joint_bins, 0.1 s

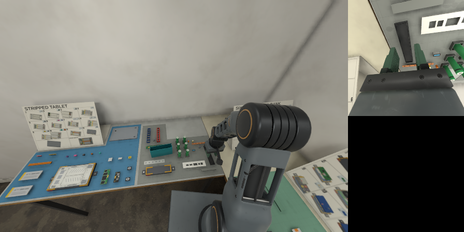R joints 4 20 131 0 30 -17, 396 -27 879, 0 0 -100, -23 97 0, 38. Torso joints 498. Base. Camera 22 173 1530, 72 6 -69, 8 -100 0

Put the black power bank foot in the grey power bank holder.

128 134 125 128 125 129 103 128 128 128 128
